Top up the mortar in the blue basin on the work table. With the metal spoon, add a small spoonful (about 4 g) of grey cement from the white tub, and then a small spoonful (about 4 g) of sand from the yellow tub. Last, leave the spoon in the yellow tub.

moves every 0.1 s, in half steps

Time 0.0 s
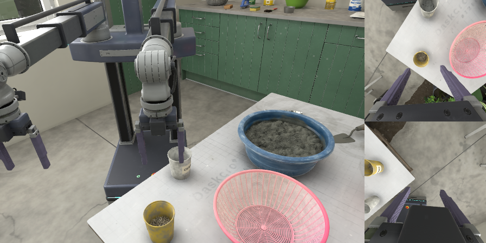C531 R401603369500600500400500497080e400540394 L486603371500600500600500503080e485540396

R500498502 L500498502500500500460
R501498504 L503498506500496500460
R501498506 L510498515502492500460
R500498512 L519498526504484499500
R500498518 L527496537504476501500
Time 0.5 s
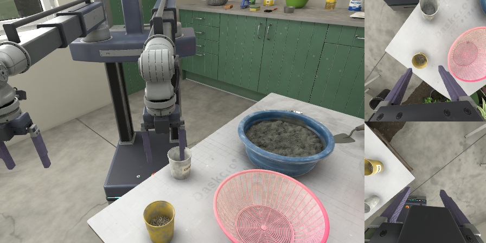C531 R401603370500600500400500497080e400540395 L488603374500600501600500509066e487540398

R499498522 L534496548506468501466
R499498526 L542496559506462501500
R500498528 L544496563508458501500
R500498528 L544496563508456503500
R500498528 L546496563508456503500
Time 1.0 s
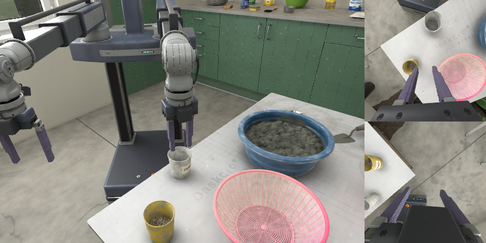C531 R401603376500600500400500497080e400540400 L498603387497600507591500540036e496540407

R500498528 L546496563509458505500
R498498529 L544496563509458505500
R498498529 L544496561507458505500
R498498529 L544496561507458505500
R500498528 L544494561507458505500
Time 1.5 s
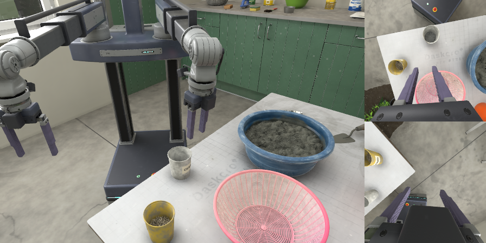C531 R401603382500600500400500497080e400540407 L509603401490599510572500569036e509540418

R500498528 L542494561507458505500
R500498528 L544494561505458505500
R500498528 L544494561505458507500
R500498528 L544494561505458507500
R500498528 L544494559505458507500
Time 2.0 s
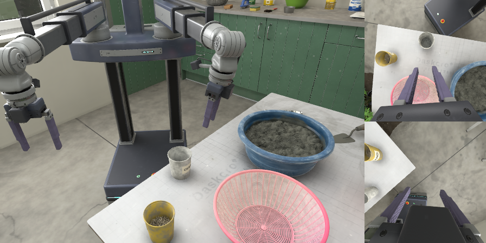C531 R401603389500600500400500497080e400540413 L519602415481598510545500589036e522540431

R498498529 L544494559503458508500
R498498529 L544494557503458508500
R498498529 L544494559503458508500
R500498528 L544492559501458508500
R500498528 L544492559501458508500
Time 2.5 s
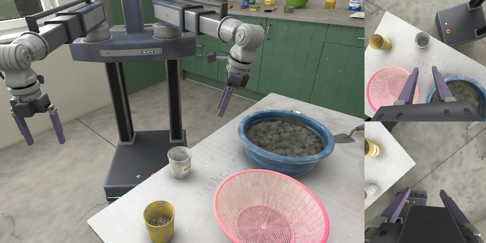C531 R400603395500600500400500497080e400540420 L530601429472596503512500599036e535540447

R500498528 L544492557501458508500
R498498529 L543492555501458508500
R497498527 L543492555499458508500
R497498527 L543492555499458508500
R500498528 L546492557499458508500
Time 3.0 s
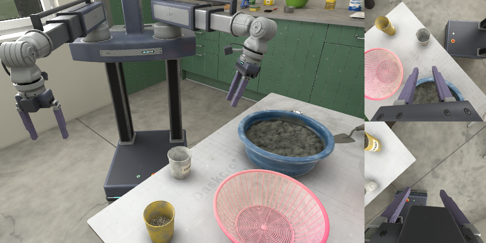C531 R400603401500600500400500497080e399540426 L540599441466594492477500597036e546540465

R500498528 L546492557497458508500
R500498528 L546492557497458506500
R497498527 L545492555497458506500
R498498529 L545490555497458506500
R497498527 L547490554495458507500
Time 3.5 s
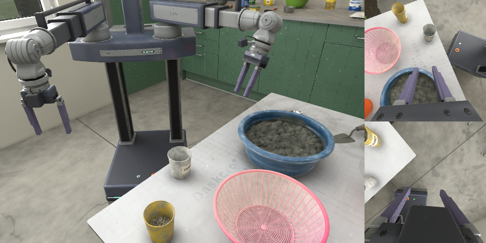C531 R400603408500600500400500497080e399540432 L551598454465591477446500584036e554540484

R499498522 L536492544497468504500
L519496524498482502500
hold
hold
R499500510 L517496520498486502500
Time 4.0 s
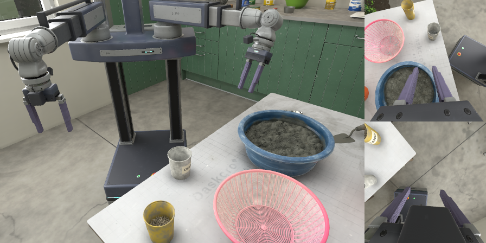C531 R400603410500600500400500497080e399540435 L555597459467590472436500577036e556540492

R499500520 L535492540497470504500
R500498528 L550490556495458507500
R500498528 L550488556493458505500
R499498526 L549490554493458505500
R497498527 L549490554492458503500
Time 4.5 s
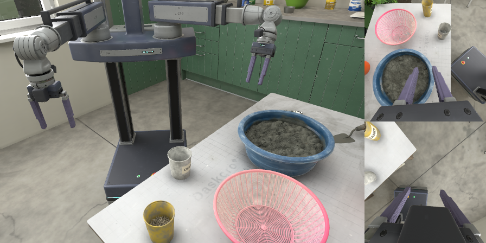C531 R400603416500600500400500497080e399540441 L566595471474587458415500553036e560540508

R497498527 L549490554492458503500
R498498529 L552490556492456503500
R498498529 L552488556492456503500
R500498528 L554488556492458503500
R499498526 L553488554492458501500
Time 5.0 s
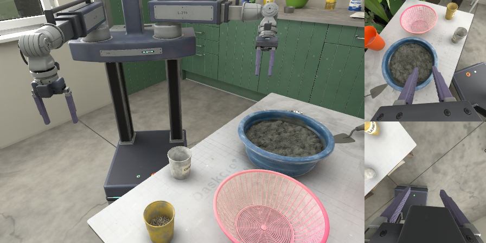C531 R400603423500600500400500497080e399540447 L579593484488583445402500521036e562540525

R499498526 L556490555492458501500
R497498527 L556488555492458499500
R497498527 L556488555492458499500
R497498527 L558488557492458499500
R497498527 L558488559492456499500
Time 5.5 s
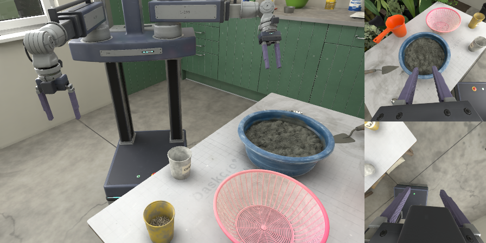C531 R400603429500600500400500497080e399540453 L592590497508579439401500486036e562540539

R497498527 L560488559492458499500
R499500526 L560488559494456497500
R499500526 L560488559494458497500
R499500526 L558486561493456495500
R498498529 L558484561493458495500
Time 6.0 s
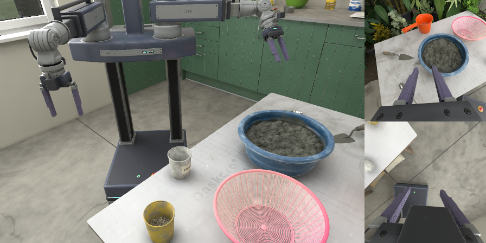C531 R399603435500600500400500497080e399541460 L606587511531575441412500453036e562541549

R497498527 L558486561493458495500
R497498527 L556486561493458495500
R499500526 L550486562493456495500
R499500526 L547486565495456493500
R499500526 L545484565495456493500
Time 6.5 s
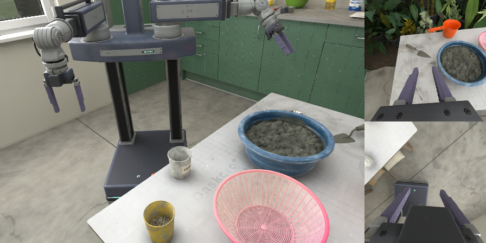C531 R399603442500600500400500497080e398540466 L619584526552570452433500426036e561540556

R497500527 L543484565495458493500
R497500527 L540484563495458493500
R497500525 L538486560497460492500
R499500520 L533486552497464492500
R498500516 L525490539499472494500
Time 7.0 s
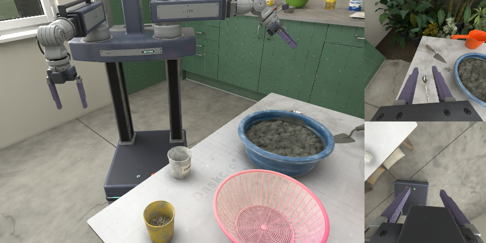C531 R399603448500600500400500497080e398540472 L628581540569565468459499409036e560540559

R499500510 L518492528499482496500
R499500506 L510494517500488498500
L505496509500494498500
hold
hold
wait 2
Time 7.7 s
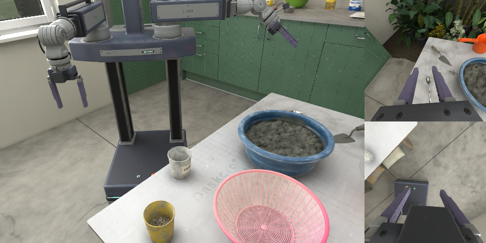C531 R399603449500600500400500497080e398540474 L630581543572564473465500406036e560540559

hold
L498498498
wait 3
R500502500 L500500498
R500508500 L500504498
R500516500e500516502 L500514498e500516500
R498524500e500524500 L498522500e500524500
R498532500e500534500 L498532500e500534500
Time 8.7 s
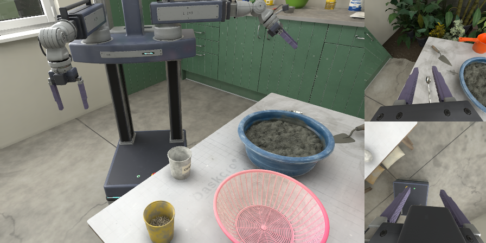C531 R399605449500600500400500497080e398543474 L630583543572564473465500406036e560543559

R498542498e500542500 L498540500e500542500
R500550498e500548500 L500548498e502548500
R500558498e500552500 L500556498e504552498
R500564500e500552500 L500562498e506552497
R498564500e500550500 L498562500e506550499
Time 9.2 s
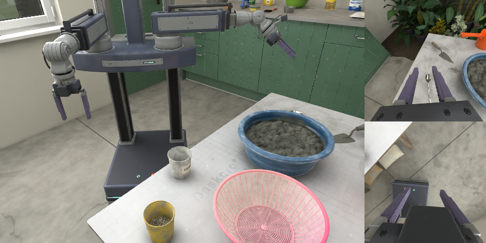C531 R399617449500600500400500497080e398554474 L630595543571565474465500406036e560554559

R498564500e500552500 L498560500e504552499
R498564498e500552500 L498554500e500552500
R500566498e500552500 L500556500e502552500
R500564500e500552500 L500556500e502552500
R500564500e500552502 L500556500e502552500
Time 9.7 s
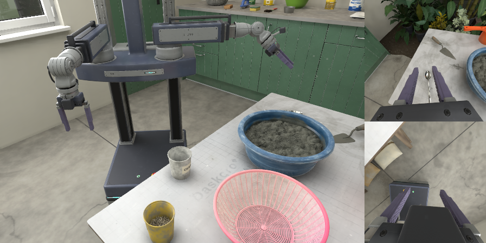C531 R399629449500600500400500497080e398567474 L630608543571566474465500406036e561567559

R500564500e500552500 L498556498e500552500
R500564498e500552500 L498556498e500552498
R500566500e500552500 L498556498e502552498
R498566500e500552500 L500556500e502552500
R498566500e500552500 L500558500e502552500
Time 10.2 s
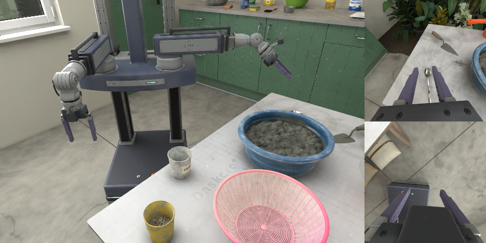C531 R399642449500600500400500497080e398579474 L630620543571566474465500406036e560579559

R498562498e500552500 L500554500e500552500
R500562498e500552500 L498554500e500552500
R500566498e500552500 L498556498e500552500
R500566500e500552500 L500556498e502552500
R500564500e500552502 L500556498e502552500
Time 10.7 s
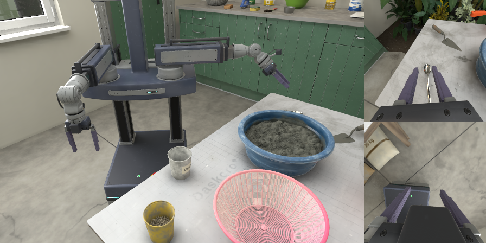C531 R399654449500600500400500497080e398592474 L630633543571566474465500406036e560592559

R500562500e500550502 L500554500e500550500
R500564500e500552500 L498554500e500552500
R498564500e500552500 L498556500e500552500
R498564500e500552500 L500556500e502552500
R498564498e500552500 L500556500e502552500
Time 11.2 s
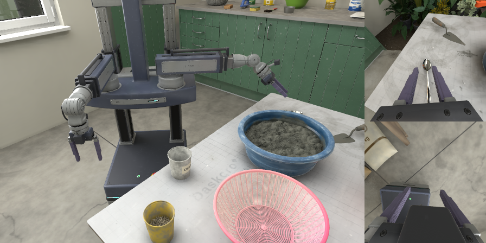C531 R399667449500600500400500497080e398604474 L630645543571566474465500406036e560604559

R500562498e500550500 L500554500e500550500
R500564498e500552500 L498556498e500552500
R500562500e500552500 L500554498e500552500
R500556500e500550502 L500548498e496550501
R500548500e500548502 L500538500e494548501
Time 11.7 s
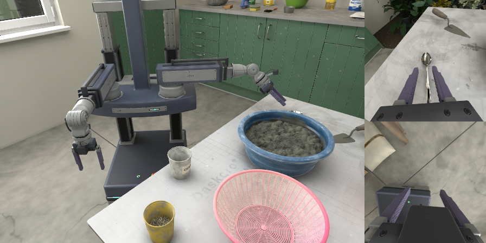C531 R399679449500600500400500497080e398617474 L630657543571565474465500406036e560617559

R500534500e500536500 L498528500e494536501
R500520500e500522500 L498516500e498522500
R498508500 L500506500
hold
L500498500
